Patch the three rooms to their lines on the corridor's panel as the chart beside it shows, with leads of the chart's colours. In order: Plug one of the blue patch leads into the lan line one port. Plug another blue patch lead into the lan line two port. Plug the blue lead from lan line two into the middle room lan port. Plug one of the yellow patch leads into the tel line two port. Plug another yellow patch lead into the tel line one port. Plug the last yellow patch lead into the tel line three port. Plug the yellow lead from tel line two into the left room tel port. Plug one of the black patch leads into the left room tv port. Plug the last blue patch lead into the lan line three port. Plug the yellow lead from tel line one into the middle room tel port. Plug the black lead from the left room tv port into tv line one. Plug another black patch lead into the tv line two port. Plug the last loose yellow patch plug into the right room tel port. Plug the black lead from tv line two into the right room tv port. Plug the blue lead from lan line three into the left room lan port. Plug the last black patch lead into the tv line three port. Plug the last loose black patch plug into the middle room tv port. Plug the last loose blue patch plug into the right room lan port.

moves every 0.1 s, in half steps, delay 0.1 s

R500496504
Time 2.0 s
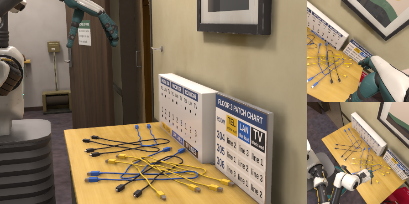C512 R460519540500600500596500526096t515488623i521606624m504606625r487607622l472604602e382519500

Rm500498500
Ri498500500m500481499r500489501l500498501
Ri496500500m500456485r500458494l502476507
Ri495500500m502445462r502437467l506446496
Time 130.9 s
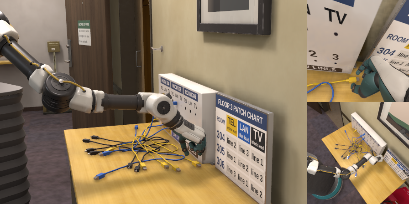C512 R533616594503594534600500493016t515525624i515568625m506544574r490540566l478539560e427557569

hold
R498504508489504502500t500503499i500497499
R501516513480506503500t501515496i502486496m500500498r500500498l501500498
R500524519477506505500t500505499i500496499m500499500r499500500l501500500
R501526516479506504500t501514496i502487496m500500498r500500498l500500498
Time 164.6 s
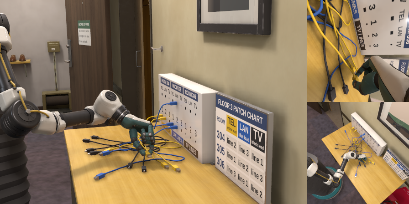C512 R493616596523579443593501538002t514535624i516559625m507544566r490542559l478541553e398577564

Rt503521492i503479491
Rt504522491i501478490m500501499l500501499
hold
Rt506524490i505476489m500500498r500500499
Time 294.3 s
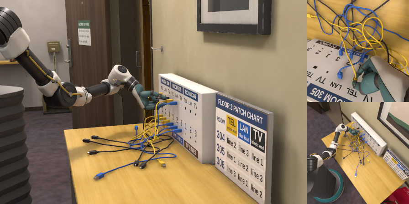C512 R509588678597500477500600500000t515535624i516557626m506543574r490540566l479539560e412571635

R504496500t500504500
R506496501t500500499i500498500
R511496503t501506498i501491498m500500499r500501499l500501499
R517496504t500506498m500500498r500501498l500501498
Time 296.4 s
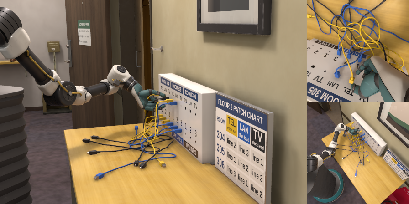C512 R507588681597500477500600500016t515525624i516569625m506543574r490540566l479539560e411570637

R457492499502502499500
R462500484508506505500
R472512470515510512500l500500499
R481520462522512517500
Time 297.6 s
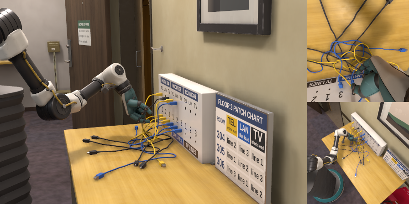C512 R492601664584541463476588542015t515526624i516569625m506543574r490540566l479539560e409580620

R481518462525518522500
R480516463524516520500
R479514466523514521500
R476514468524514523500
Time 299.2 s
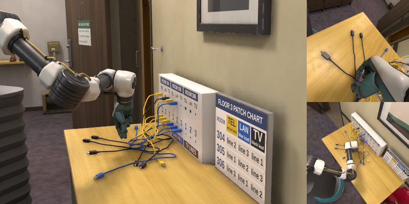C512 R468613640512597481463523590015t515526624i516569625m506543574r490540566l479539560e437554559

R463496483506510536500
R462496484506510536500
R462496484503510536500
R460496485502508537500
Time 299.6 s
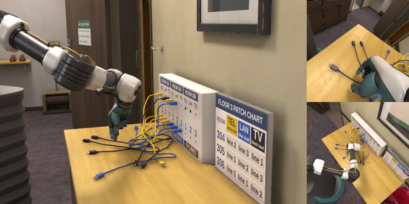C512 R459613637486598485466510594015t515526624i516569625m506543574r490540566l479539560e443540554

R460496485500508538500
R463496485497508537500
R464496487496508535500
R468500489497506530500
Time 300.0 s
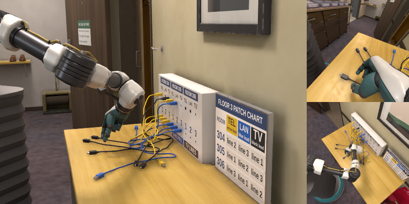C512 R451612633461591485470502595015t515526624i516569625m506543574r490540566l479539560e444538554

R473506491498504523500
R482516490497502514500
R488524491
R491518494
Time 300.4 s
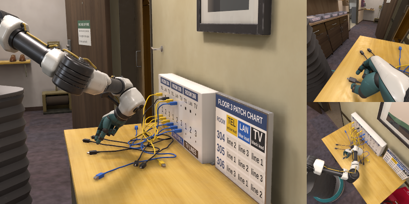C512 R446615631448584485473500596015t515526624i516569625m506543574r490540566l479539560e442542554

hold
hold
R499498503
hold
R498498501
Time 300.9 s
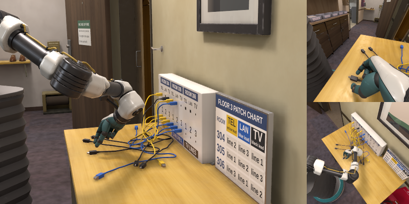C512 R445616630448584485473500596015t515526624i516569625m506543574r490540566l479539560e440545554

hold
R497500502
R494508509
R489518516
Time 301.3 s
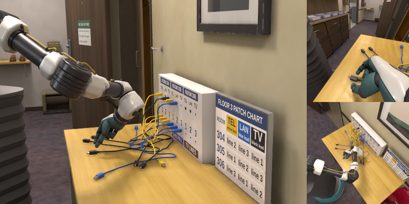C512 R445617631448584485472500596015t515526624i516569625m506543574r490540566l479539560e440545554

R487524517
R489526516
R494526509
R496524505
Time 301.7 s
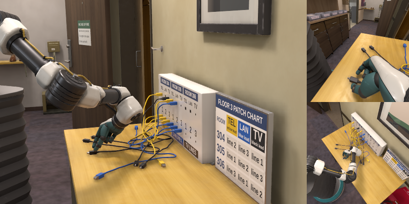C512 R443622634448584485472500596015t515526624i516569625m506543574r490540566l479539560e436554556

R498518501
R498510501
hold
Rt499504499i500495499r500500499
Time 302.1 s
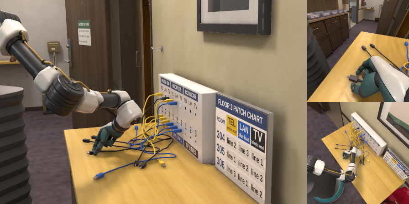C512 R443625634448584485472500596015t516526624i516569625m506543574r490540566l479539560e433558558

Rt500512497i501488497m500500497r500500497l500501498
Rt501519495i502482495l501500497
Rm500500497r500500497l501501497
Rt500518494i502484494m500500497r500500497l501501497
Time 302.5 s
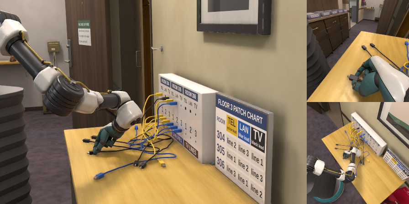C512 R443626634448584485472500596002t517534622i517560623m506543571r491540564l479539557e433558558

Rt501519493i503482493m500500497
R497494502t501521492i503480492m500500497r499500497l500500498
R497486502500498500500t501522492i503479492m500500497l500500498
R499474503t501519493i502482493m500500497r500500497l500500498
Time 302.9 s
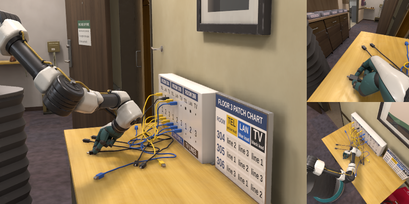C512 R443625634448584485472500596001t517535623i516559624m506543568r490540560l479540554e433558558

R501462502t500510497i502489497m500500497r500501497l500501498
R506458501t500506498i501492497m500500497l500501498
R510460501m500501498
R508470502m500501498r500501499l500501499
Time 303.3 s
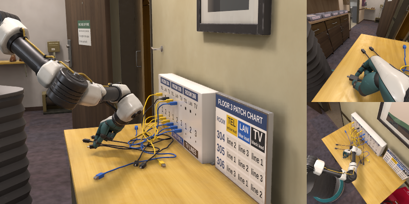C512 R444619634448584484472500596002t516534623i516560624m506544564r490541557l479541552e437552556

R504484502t500510498i501491498m500501499
hold
Rr499501499
Rt501510497i502488496
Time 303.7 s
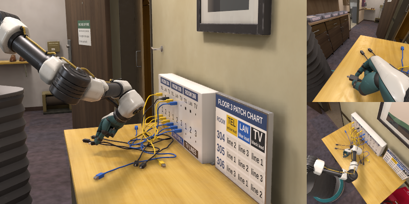C512 R445616634448584484472500596002t516535624i516560625m506545563r490542556l478542551e439549556

hold
hold
hold
R499498503
hold
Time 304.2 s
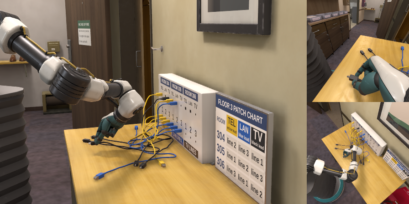C512 R445616634448584484472500596002t516535624i516560625m506545563r489542556l478542551e439549556

hold
hold
R500494500497504499500
R503490501492508498500
R506488501486514497500
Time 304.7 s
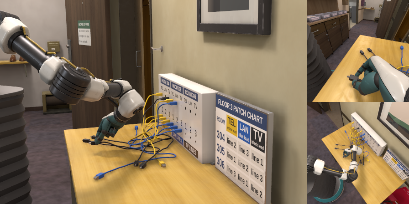C512 R445616634448584484473501596002t516535624i516560625m506545563r489542556l478542551e439549556

R507488503482518497500
R510490501479524497500
R513490502476528496500
R515492502475530497500
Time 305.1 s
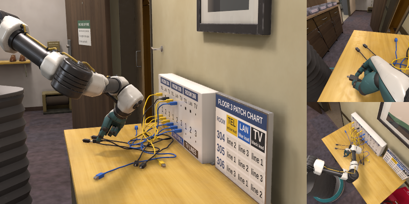C512 R447614634447583481487515598002t516535624i516560625m506545563r489542556l478542551e441545554

R515492502476528496500
R513494502481524495500
R510494501486520497500
R510494501489516497500
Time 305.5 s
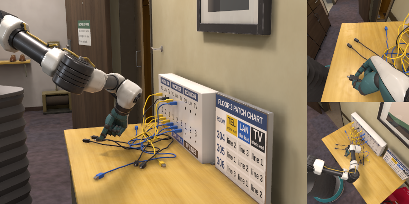C512 R450613634445581478506530595002t516535624i516560625m506545563r489542556l478542551e442541554

R510494501487518498500
R513494502483522496500
R516494499482528494500
R519492500482530494500
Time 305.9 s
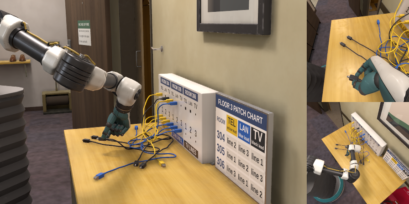C512 R453612634444580478520539590002t516535624i516560625m506545563r489542556l478542551e443540553

R519492500483530496500
R517494501483532496500
R519494500482532494500
R516494499485528495500
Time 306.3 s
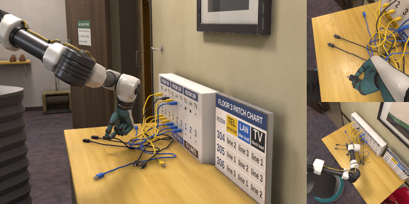C512 R457612633441579482540548578002t516535624i516560625m506545563r489542556l478542551e444537553

R512494500488522496500
R509496499491520496500
R510496501491520496500
R514496500490524495500
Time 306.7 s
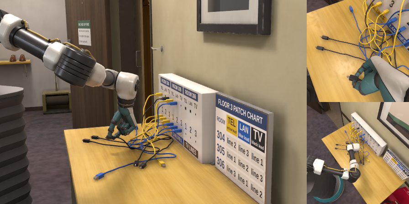C512 R460611633441579485554553566002t516535624i516560625m506545563r489542556l478542551e444536553

R517494501489530493500
R519494500486534492500
R520494497486534492500
R521494499489534493500
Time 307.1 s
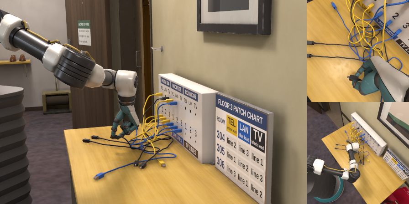C512 R465610633442581491570555545002t516535624i516560625m506545563r489542556l478542551e443538553

R519494500490534492500
R519494500489534490500
R521494499489536490500
R521494499491536489500
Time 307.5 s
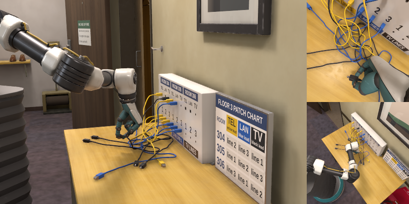C512 R469610633445584498581553525002t516535624i516560625m506545563r489542556l478542551e442541553

R521494499491536489500
R521494499491536489500
R521494499493534488500
R521496499493534488500
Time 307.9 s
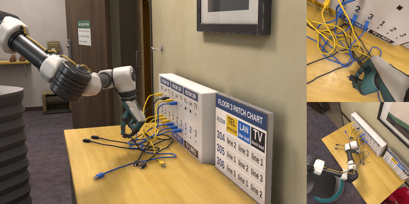C512 R474609633452588506588548500002t516535624i516560625m506545563r489542556l478542551e440547555

R521496499493536488500
R521496499494538487500
R522496501495536484500
R522494501495534484500
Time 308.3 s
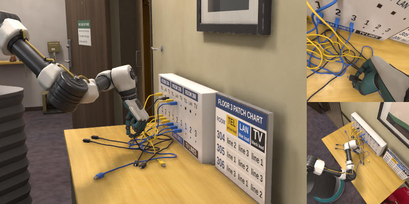C512 R479609633463592514589540476002t516535624i516560625m506545563r489542556l478542551e436555559

R520496502496534486500t502512496i502486495r500501500
R522496501496534486500t502510497i502488496
R523496500497534483500
R523496500497536480500t501510497
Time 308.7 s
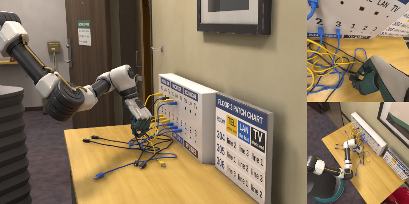C512 R484609633476595519583530454002t516535624i516560625m506545563r490543556l478542551e432564566

R522496501497534480500
R523496502498532482500
R523496502500530481500
R523498502501532478500
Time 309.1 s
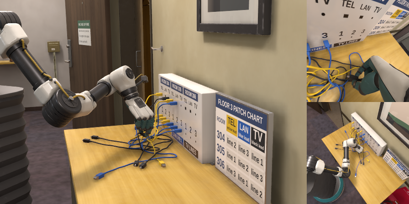C512 R490609633494598521573519435002t517535624i516560625m506545563r490543556l478542551e427571574

R523498502501532478500
R525498503501532478500
R527498502500532477500
R530500503501532476500
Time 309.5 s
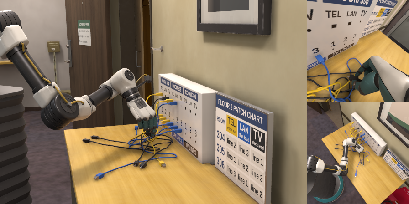C512 R496609633513597521559510420002t517535624i516560625m506545563r490543556l478542551e424575582

R531500504503530475500
R531500504505530474500
R529500505505528474500
R532500506505526474500
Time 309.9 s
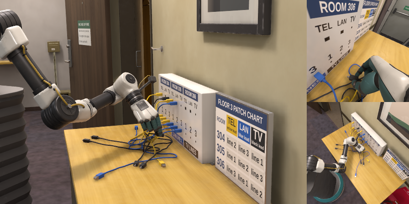C512 R504609634534592518541503409002t517535624i516560625m506545563r490543556l478542551e422578590

R534502505503524475500
R540504508503520479500
R543504509503514486500
R543504509
